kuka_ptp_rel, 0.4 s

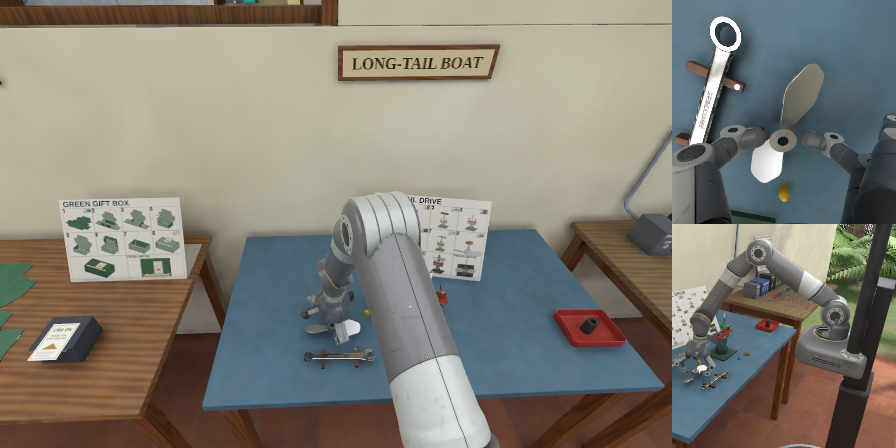R joints -13 55 1 97 -8 29 -16, 622 147 21, 6 3 -100, 92 39 7, 43, tips 0 -34 158, 30 125 157, 0 32 160, -30 123 159. Torso joints 805. Base. Camera 26 154 926, 78 -2 -63, -3 -100 0

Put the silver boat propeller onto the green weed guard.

GRIP(27.3)
SET_thumb({thumb_x 0.0, thumb_y 4.4, thumb_z 0.0})
SET_middle({middle_x 0.0, middle_y -6.3, middle_z 0.0})
